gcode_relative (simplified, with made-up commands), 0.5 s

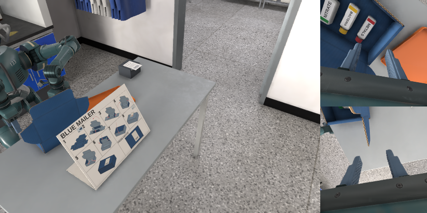R 584 -184 256, -5 1 -100, 100 3 -5, 51. L 505 85 150, -1 1 -100, -32 95 1, 50. Base. Camera 1485 -365 964, -46 60 -66, 79 61 0

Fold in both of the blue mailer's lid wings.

T2 G91 G1 X2.9 Y32.5 Z38.3 A0.3 B0.3 C19.5 S49.8
